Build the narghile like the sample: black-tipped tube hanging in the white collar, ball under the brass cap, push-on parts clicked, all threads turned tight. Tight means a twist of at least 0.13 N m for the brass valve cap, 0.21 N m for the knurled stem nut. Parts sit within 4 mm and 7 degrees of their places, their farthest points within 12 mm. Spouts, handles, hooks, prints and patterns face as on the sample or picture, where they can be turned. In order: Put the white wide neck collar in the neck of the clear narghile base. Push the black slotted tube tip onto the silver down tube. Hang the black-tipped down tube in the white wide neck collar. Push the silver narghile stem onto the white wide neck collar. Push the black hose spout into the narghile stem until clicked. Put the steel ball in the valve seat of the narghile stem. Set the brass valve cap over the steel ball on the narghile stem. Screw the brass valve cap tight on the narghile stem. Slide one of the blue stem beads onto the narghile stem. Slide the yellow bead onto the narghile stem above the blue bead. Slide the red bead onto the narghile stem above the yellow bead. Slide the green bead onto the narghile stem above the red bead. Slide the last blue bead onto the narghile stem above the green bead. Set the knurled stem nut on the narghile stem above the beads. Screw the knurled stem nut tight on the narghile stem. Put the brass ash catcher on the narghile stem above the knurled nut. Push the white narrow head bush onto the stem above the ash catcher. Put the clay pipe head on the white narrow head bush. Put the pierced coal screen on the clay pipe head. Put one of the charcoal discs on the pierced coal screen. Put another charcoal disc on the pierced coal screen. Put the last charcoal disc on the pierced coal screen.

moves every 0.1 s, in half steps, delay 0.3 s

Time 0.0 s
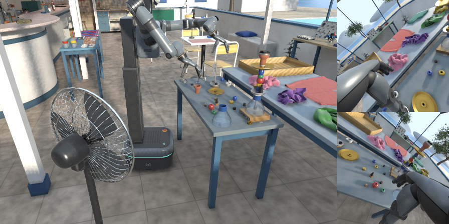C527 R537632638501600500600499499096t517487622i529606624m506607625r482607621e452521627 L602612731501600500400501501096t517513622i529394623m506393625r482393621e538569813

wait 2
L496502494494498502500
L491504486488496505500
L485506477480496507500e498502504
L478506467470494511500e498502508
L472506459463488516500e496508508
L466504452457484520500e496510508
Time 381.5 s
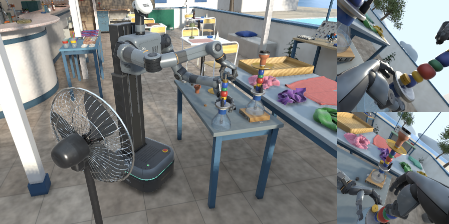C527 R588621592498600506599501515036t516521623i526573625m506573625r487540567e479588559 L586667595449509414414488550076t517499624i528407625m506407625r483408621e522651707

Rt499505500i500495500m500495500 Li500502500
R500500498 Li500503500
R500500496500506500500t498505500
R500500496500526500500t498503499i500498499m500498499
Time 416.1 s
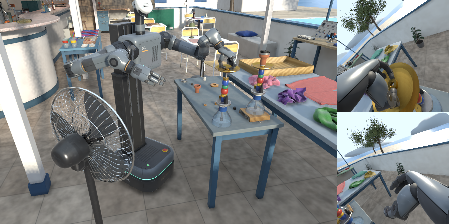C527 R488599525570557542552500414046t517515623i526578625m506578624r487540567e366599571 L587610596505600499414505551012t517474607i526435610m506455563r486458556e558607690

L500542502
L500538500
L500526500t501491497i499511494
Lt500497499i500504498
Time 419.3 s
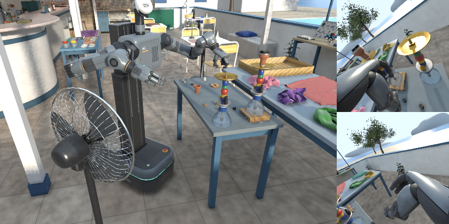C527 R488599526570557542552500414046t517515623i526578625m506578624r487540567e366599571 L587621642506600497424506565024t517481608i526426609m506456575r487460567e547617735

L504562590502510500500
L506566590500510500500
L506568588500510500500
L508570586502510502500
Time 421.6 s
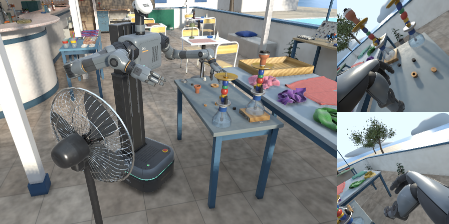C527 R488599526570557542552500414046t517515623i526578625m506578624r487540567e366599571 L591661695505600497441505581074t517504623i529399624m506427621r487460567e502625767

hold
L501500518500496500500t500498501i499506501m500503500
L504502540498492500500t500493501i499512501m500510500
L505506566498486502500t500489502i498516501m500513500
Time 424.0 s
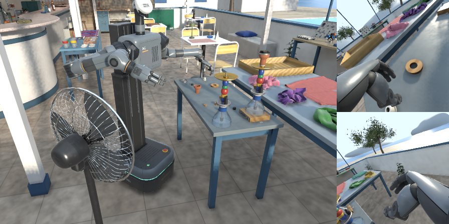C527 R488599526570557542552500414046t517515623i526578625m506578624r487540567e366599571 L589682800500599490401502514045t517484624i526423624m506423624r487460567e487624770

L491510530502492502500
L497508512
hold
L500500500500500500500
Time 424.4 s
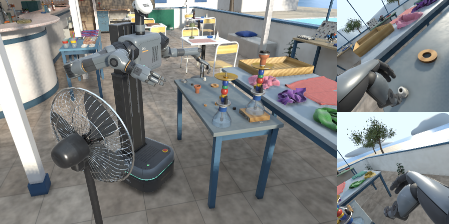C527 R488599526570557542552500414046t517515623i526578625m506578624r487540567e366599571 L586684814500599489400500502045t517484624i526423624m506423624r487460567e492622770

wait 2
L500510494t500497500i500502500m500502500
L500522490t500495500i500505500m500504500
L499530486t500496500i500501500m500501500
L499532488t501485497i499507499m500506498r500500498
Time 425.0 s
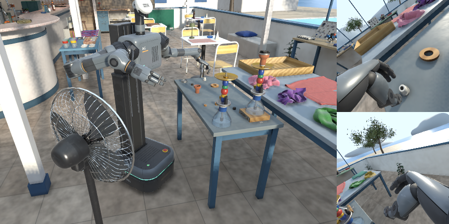C527 R488599526570557542552500414046t517515623i526578625m506578624r487540567e366599571 L586685815500599489400500501045t517484624i526423624m506423624r487460567e492622770

L502530492t500498500i500501500m500501500r500500501
L500526496t501489498i500506499m500506499r500500498
L500522498t499503501i500500501m500499501r500500501
L500518500t500499500i500501500m500500501
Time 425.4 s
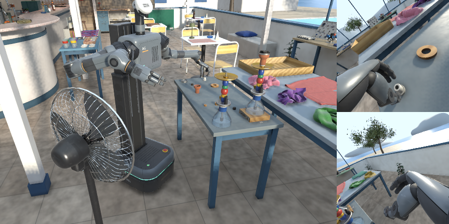C527 R488599526570558542552500414046t517515623i526578625m506578624r487540567e366599571 L586690813500599490400500501036t517478623i526426624m506426624r487460566e492625769

L500510500t501489497i500506499m500505499r500500499
Lt500500501i500501500m500501500r500500501
Lt500505501m500501500
hold
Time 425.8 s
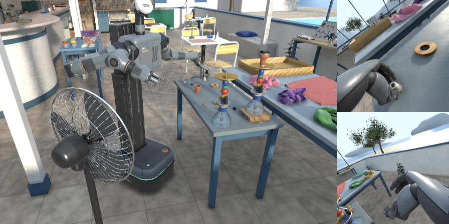C527 R488599526570558542552500414046t517515623i526578625m506578624r487540567e366599571 L586696812500599489400500501028t517474623i526429624m506428624r487460566e494626767

Lt499500501i500501501m500501501
Li500504500m500504500
Lt500495500i500505500m500504500
Lt500494500i499506500m500505500
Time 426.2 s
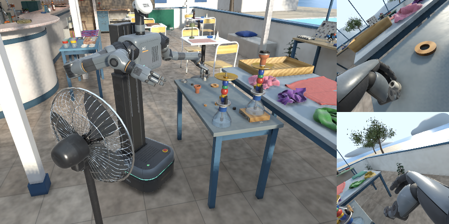C527 R488599526570557542552500414046t517515623i526578625m506578624r487540567e366599571 L586696812500599489400500501028t517475623i526431624m506430624r487460567e494626767

Lt500495500i500505500m500504500
Lt500495500i500505500m500504500
Lt501494498i500504499m500502499
Lt502479492i499510496m500509496r500500497
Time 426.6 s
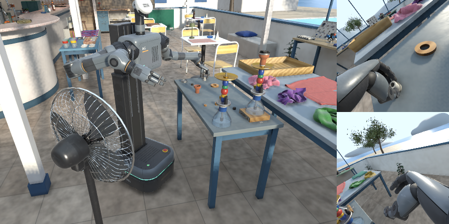C527 R488599526570557542552500414046t517515623i526578625m506578624r487540567e366599571 L586696812500599489400500501019t517471624i525435625m506434624r487460567e494626767

Lt504467485i499516494m500515493
Lt505464482i498519492m500517492r500500497
L500498500m500518492r500500497
L500482500t506466484r500500497
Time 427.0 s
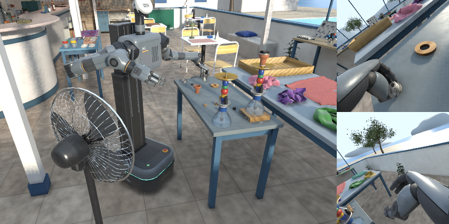C527 R488599526570557542552500414046t517515623i526578625m506578624r487540567e366599571 L586696812500599489400500501015t517468624i525438625m506436624r487460567e494626767

L502464494t506467484i498520492r500500497
L508454464500504500500r500500497
L513454429500508500500
L516456407500508500500r500499497e458494506
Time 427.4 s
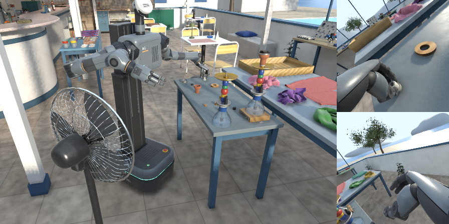C527 R489599526570558542552500414046t517515623i526578625m506578624r487540567e366599571 L586694812500599489400500501012t516465623i525438624m506436624r487460562e493626768

L515462399500508500500
L515466395498510500500
L515466395498510500500r500499499
L513466395498508500500
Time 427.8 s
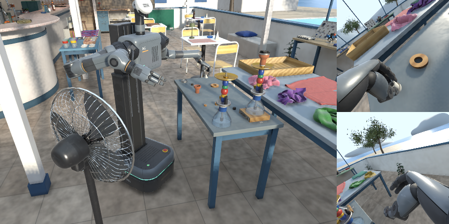C527 R488599526570558542552500414046t517515623i526578625m506578624r487540567e366599571 L588684799499599490400500505012t516466623i525438624m506436624r487460559e485625769

L513464395498508500500
L511464395500508500500
L511464395500508500500r500499499
L509464395498510500500
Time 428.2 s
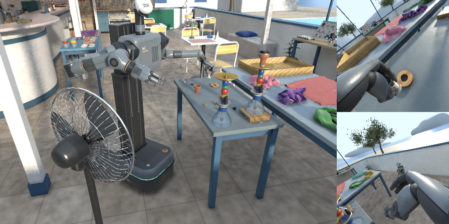C527 R488599526570558542552500414046t517515623i526578625m506578624r487540567e366599571 L591678779499599490401500511012t516466623i525438624m506436624r487458558e481625769

L507462396498510500500
L507462396500508500500
L505462396500508500500
L505460396498508500500
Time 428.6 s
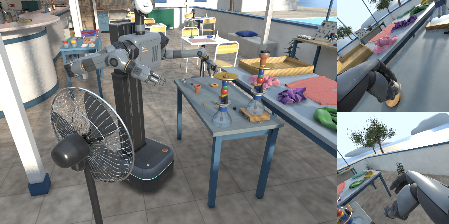C527 R488599526570558542552500414046t517515623i526578625m506578624r487540567e366599571 L594669753498599490402500518012t516466623i525438624m506436624r486457557e481626768

L503460396498508500500
L501460398500508500500
L501458398500508500500
L501456398498508500500
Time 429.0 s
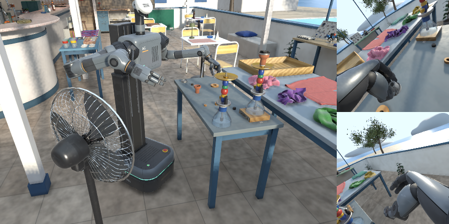C527 R488599526570558542552500414046t517515623i526578625m506578624r487540567e366599571 L595660730498599490403500523012t516466623i525438624m506436624r486457556e487627768

L499456398498508500500
L497456398500508502500t507467483m500518491
L497456400500506502500
L497454400498506500500
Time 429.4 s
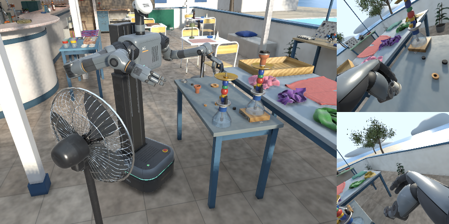C527 R488599526570558542552500414046t517515623i526578625m506578624r487540567e366599571 L595650708497599490404500529012t516466623i525438624m506436624r486457556e499627766

L497454400498508500500
L495452400500508500500
L495452400500506500500
L495450400498506500500
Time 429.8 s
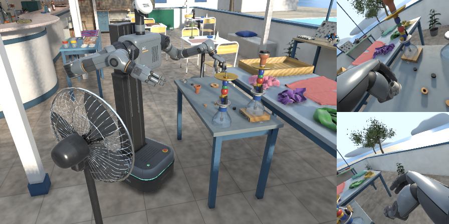C527 R488599526570558542552500414046t517515623i526578625m506578624r487540567e366599571 L594641685496599490406500534012t517466623i525438624m506436624r486457556e515624761

L496450402498508500500
L496450402498508500500
L496448402498506500500
L494448402498506500500
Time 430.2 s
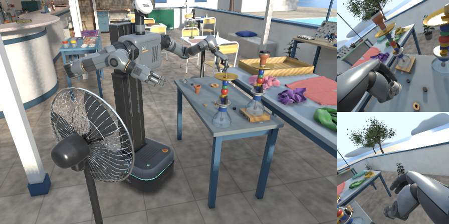C527 R488599526570558542552500414046t517515623i526578625m506578624r487540567e366599571 L593630663496599491408499539012t517466623i525438624m506436624r486457556e534619751

L493448400498506500500
L495448400498506498500
L497448400498506498500
L498448402498506500500
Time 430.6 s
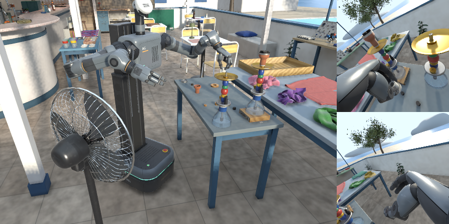C527 R488599526570558542552500414046t517515623i526578625m506578624r487540567e366599571 L592620644495599491410499543012t517466623i525438624m506436624r486457556e549614734

L496452402498506500500
L496460412500506500500
L497468424
L496480446498504498500
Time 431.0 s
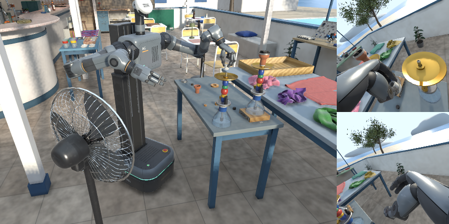C527 R488599526570558542552500414046t517515623i526578625m506578624r487540567e366599571 L591608620494599491412499547012t517466623i525438624m506436624r486457556e558608713

L494492466
L497498484
Lt506467485
hold
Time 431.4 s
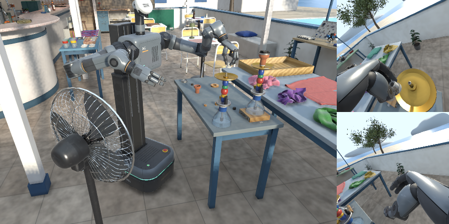C527 R488599525570557542552500414046t517515623i526578625m506578624r487540567e366599571 L590601603494600492414499550012t517466623i525438624m506436624r486457556e561602697

hold
hold
hold
hold
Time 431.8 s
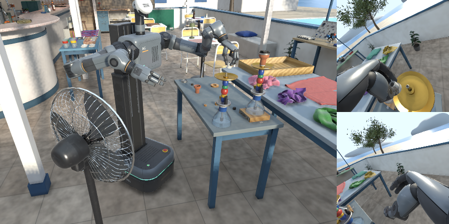C527 R488599526570558542552500414046t517515623i526578625m506578624r487540567e366599571 L589600601495599491414500551012t517466623i525438624m506436624r486457556e561601695

L489504488500500498500t507464481i498522491m500519490
L481508475500500494500t507463481m500520490
L479512471500500494500
L481514475500500496500
